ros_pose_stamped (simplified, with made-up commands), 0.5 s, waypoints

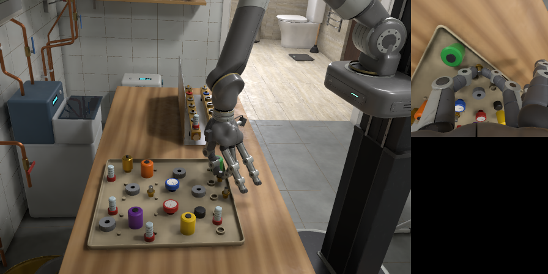R 535 37 43, -2 4 -100, -45 89 5, 7, tips 0 -17 175, 30 118 163, 0 13 178, -30 118 163. Base. Camera 891 944 677, -28 -84 -47, -96 28 6
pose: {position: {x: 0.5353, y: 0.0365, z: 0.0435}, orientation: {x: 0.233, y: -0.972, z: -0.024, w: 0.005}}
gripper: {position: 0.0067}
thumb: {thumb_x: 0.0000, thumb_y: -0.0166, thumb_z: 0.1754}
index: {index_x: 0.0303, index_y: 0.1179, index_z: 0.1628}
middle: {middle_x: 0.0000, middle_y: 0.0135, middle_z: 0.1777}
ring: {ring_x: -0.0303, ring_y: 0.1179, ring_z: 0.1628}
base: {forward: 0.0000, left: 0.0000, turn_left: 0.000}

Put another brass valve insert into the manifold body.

pose: {position: {x: 0.5288, y: 0.0189, z: 0.0883}, orientation: {x: 0.233, y: -0.972, z: -0.024, w: 0.005}}
gripper: {position: 0.0000}
thumb: {thumb_x: 0.0000, thumb_y: -0.0086, thumb_z: 0.1723}
index: {index_x: 0.0303, index_y: 0.1038, index_z: 0.1724}
middle: {middle_x: 0.0000, middle_y: -0.0002, middle_z: 0.1719}
ring: {ring_x: -0.0303, ring_y: 0.1038, ring_z: 0.1724}
